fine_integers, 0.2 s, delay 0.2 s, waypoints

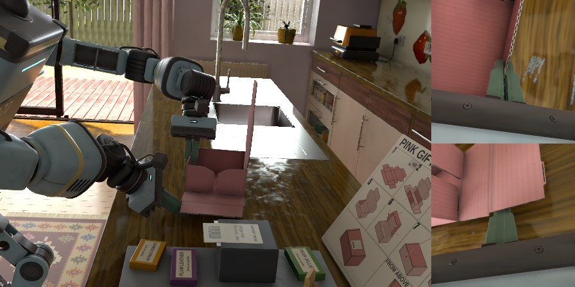R 541 -243 814, 75 25 -62, 6 -95 -31, 0. L 558 -55 841, -5 -49 -87, -99 10 0, 2. Base. Camera 542 -1144 1270, 6 95 -32, 100 -5 7
54060,-24287,81443,-25753,1113,-11732,0,55799,-5473,84103,18220,-20149,4849,229,0,0,0

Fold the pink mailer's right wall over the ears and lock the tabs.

55371,-24078,84029,-25062,1039,-10506,1200,55709,-5888,82558,18790,-20835,4002,0,6,-9,-8
